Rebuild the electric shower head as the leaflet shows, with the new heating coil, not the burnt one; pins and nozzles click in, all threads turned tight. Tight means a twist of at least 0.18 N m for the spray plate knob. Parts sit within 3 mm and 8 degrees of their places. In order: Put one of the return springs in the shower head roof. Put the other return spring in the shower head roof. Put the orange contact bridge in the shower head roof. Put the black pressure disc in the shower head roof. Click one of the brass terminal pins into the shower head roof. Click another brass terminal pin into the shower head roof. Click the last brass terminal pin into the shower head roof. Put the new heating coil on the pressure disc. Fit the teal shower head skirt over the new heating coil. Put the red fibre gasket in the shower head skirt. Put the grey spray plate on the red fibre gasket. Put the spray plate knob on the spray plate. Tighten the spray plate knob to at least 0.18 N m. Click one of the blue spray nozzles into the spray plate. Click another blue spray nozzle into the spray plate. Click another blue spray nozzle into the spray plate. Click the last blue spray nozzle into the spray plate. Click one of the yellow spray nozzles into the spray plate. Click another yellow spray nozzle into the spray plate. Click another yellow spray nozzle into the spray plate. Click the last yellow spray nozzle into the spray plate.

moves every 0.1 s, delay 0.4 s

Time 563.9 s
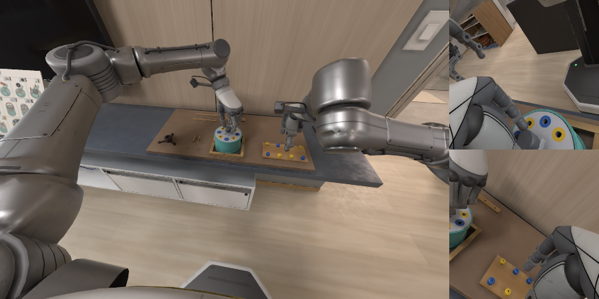C546 R548578338500600500514500599051t511507636i515601637m507547580r489543571e627557298 L503591369498600501434498575019t514474634i516425635m507454579r489457571e422530338 E509545

R499504503t501508501i499496500e503498498 L500497499
R499511507t502511501i500494500e503492497 L499493499500499500500
R499517511i499494499e503492497 L498486499500496500500
R499520514501501500500i500495499e502495498 L494479499500492500500
R499523516t501503499i500494499e500505500 L482478500500483500500e475483489
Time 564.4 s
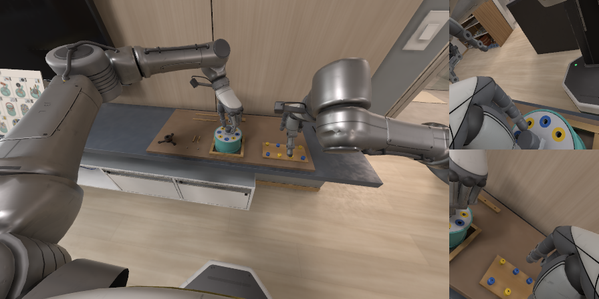C546 R548578338500600500514500599071t509490633i517609635m507547580r489543571e627557298 L503591369498600501434498575019t514474634i516425635m507453580r489457572e422530338 E509545

R499524516501501500500t501506500i500492500e498513501 L470482501500472499500e457481481
R498525516501501500500t501509500i500490500 L463487501500465499500e449482475
R498524516t502510500i500490500 L464490501500463499500e451483472
R499522513501501500500t501510500i500489500 L467492501500463500500e457483471
R500519510t502510500i500489500 L469493501500463500500e461482469
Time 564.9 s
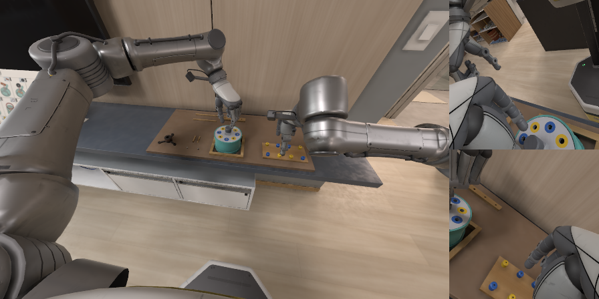C546 R547588346500600501515500599052t511503634i516596636m507547580r489543571e627557297 L499584370498600501422498563019t514474634i516425635m507453580r489457572e412523333 E509545

R500516506501501500500t501509500i500489500 L469493500500463499500e466481468
R500512503t501507500i500495500 L469493500500463499500
R500507501t501508500i500496500 L467494500501462500500
R500502500t499500499i500495499 L467494501501463500500
Rt500504499i501491498m500500497r500500498 L466494501500464500500
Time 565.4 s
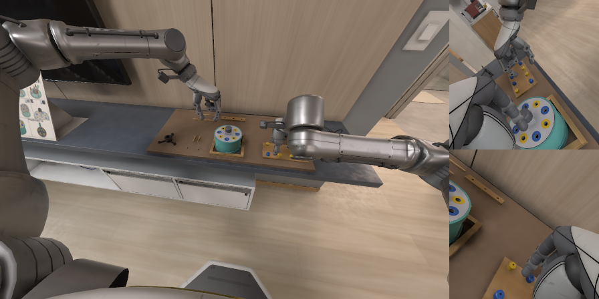C546 R547599353500600501517499599031t513517634i516580636m507547580r489543571e626563297 L483579371498600500400498508019t514474634i516425635m507453580r489457572e393515320 E509545

Rt500501500i499500500m500500501r500500501 L465495501500465499500
Rt501503501i500503501r500500501 L470499500501472500500
Rt499500500i500502500m500500502 L478504500501481500500e489502488
Rt500502500i500501500 L488505500500490500500
R501500499
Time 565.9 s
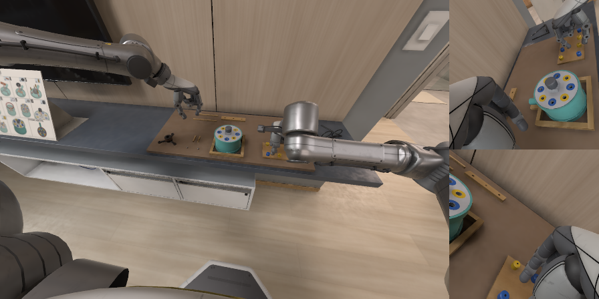C546 R547603354500600502517498598016t514525634i517569634m507547578r489543570e626565298 L464576372500600499420499440019t514474634i516425635m507453580r489457572e377507300 E509545

hold
hold
hold
hold
hold
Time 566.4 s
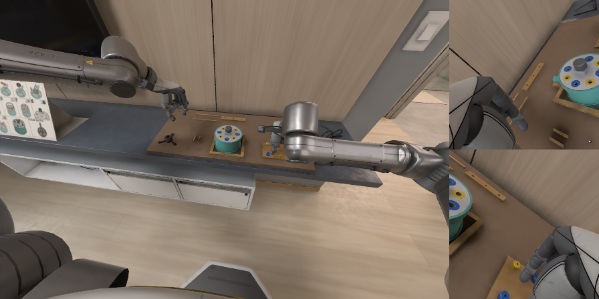C546 R547603354500600502517498598016t515528634i516573635m507547580r489543571e626566298 L456578372501600500436500423019t514474634i516425635m507453580r489457572e373508296 E509545

R500498499 L501499499
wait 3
R497509499
R494519499
R495521499
R498515499
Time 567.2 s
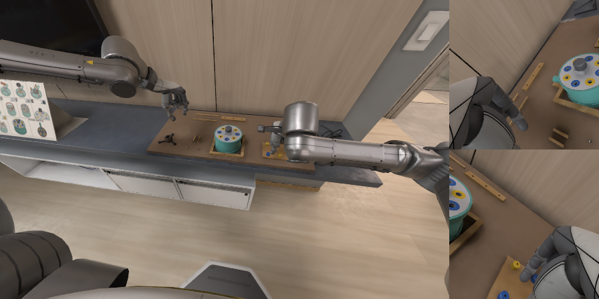C546 R547603354500600502517498598015t515528634i516573635m507547580r489543571e626565298 L457578372500600500436500423019t514474634i516425635m507453580r489457572e374508297 E509545

R500507499
hold
R501500499
R501500499
hold
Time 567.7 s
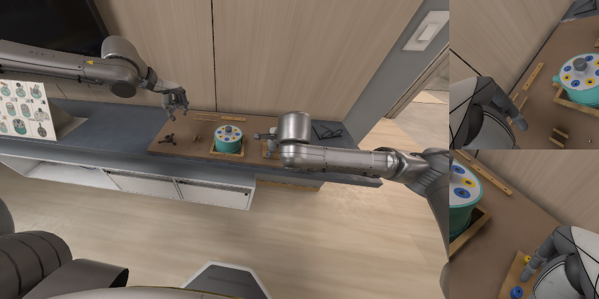C546 R545610354500600502517498598015t515528634i516573635m507547580r489543571e624570298 L457578372500600500436500423019t514474634i516425635m507453580r489457572e374508297 E509545

hold
hold
R501501499
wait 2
Rt501503500i500497500 L501499499
Rt501504500i500496500
Rt501504500i500495500
Rt500503500i500495500
Rt500503500i500494500
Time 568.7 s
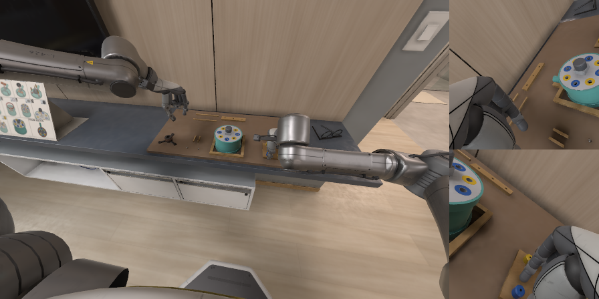C546 R545611354500600502517498598015t515528634i516573635m507547580r489543571e624571298 L457578372500600500436500423019t514474634i516425635m507453580r489457572e374508297 E509545

Rt501503500i501493499
Rt501503500i501492499
Rt501503500i501493499
Rt501503500i501495500
Rt500499500i500498500
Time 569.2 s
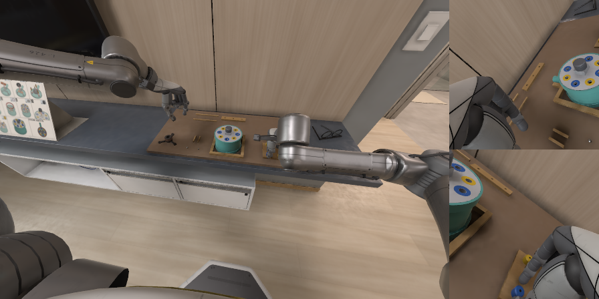C546 R545610354500600502517498598008t516534634i516569636m507547580r489543571e624571297 L457578372500600500436500423019t514474634i516425635m507453580r489457572e374508297 E509545

Rt500504499i501494498m500500499r500500499
Rt501509497i502490496m500500496r500500497
Rt501512496i502488495
Rt501512496i502489496m500500496r500500497
R500499498t501511497m500500497r500500497
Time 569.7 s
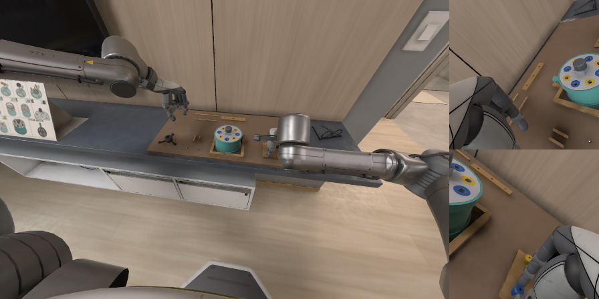C546 R545610354500600502517498598004t516536634i517564636m507547580r489543571e624571298 L457578372500600500436500423019t514474634i516425635m507453580r489457572e374508297 E509545

R500497498t501511497m500500497r500500497
R500494499t501509497i501491497m500500497r500500497
R501491499t500505499i500494499m500500497r500501497
R496487501t500504499i500496499m500500497
R486481506r500501499
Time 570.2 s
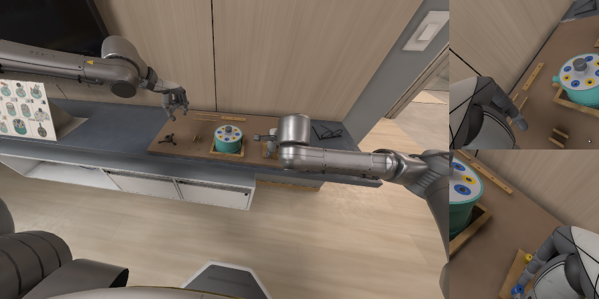C546 R545610354500600502517498598002t516537634i518563635m507547574r489544566e624571297 L457578372500600500436500423019t514474634i516425635m507453580r489457572e374508297 E509545

R474475511e478486523
R465472515m500500501e468483529
R459470517e462481531
R457471518
R458473518
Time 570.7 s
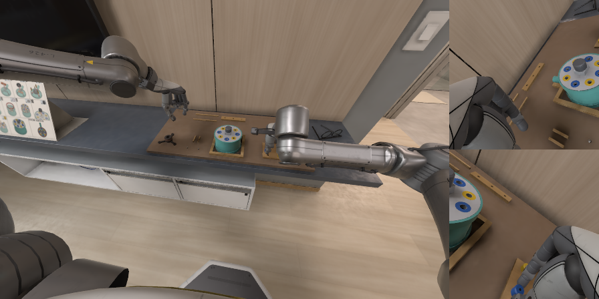C546 R541604356500600502517498598003t516536634i517563635m507548571r489545563e622568300 L457578372500600500436500423019t514474634i516425635m507453580r489457572e373508297 E509545

R459477518
R468488514
R482505507t501506499i501495499
R494512502t501507498i501493498m499500499r500501500
Rt501505498i501494498
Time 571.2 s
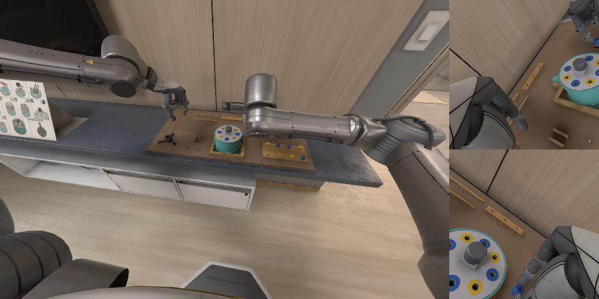C546 R521590365501600501517499598003t516536634i517563635m507548572r489545563e603559315 L457578372500600500436500423019t514474634i516425635m507453580r489457572e374508297 E509545

R501501499i501495499
Rm500500501
hold
R501501499t500505499i500495498
R502503499501500500500
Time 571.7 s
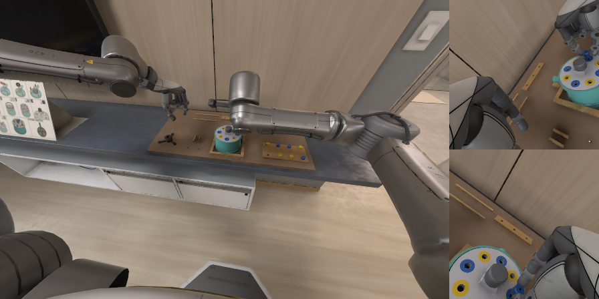C546 R513591368500600502517498598003t516536634i517563635m507548571r489546563e594559319 L457578372500600500436500423019t514474634i516425635m507453580r489457572e374508296 E509545

R503505499
R502506499
R501504499
hold
hold
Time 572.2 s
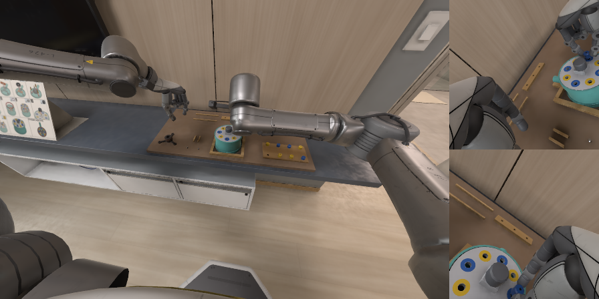C546 R514593368501600502517497598003t516536634i517563635m507548572r489546563e594560318 L457578372500600500436500423019t514474634i516425635m507453580r489457572e374508297 E509545

hold
hold
hold
hold
hold
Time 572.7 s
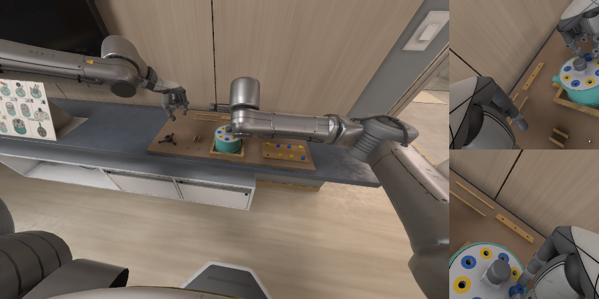C546 R514594368501600503517497598003t516536634i517564635m507548572r489546563e594561318 L457578372500600500436500423019t514474634i516425635m507453580r489457572e374508297 E509545

Rt500502499i500498499
R501499498500499500500t500501500i500499500
Rt500499500i500501500
hold
Rt500499500i500501500
R501498499t500499500i500501500
R501492499t500498500i500502500
R501487499
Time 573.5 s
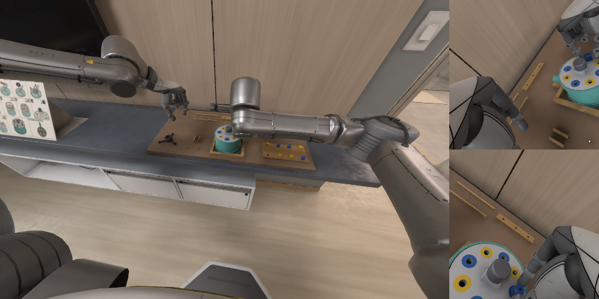C546 R514594368501600502516497599005t516535634i517565635m507548572r489546563e595561318 L457578372500600500436500423019t514474634i516425635m507453580r489457572e374508297 E509545

R500490499t500499500i499503500m500500502r500499503
Rm500498504r500499505
R501498499m500499504r500499505
Rm500499504r500499504
R501499499r500499503
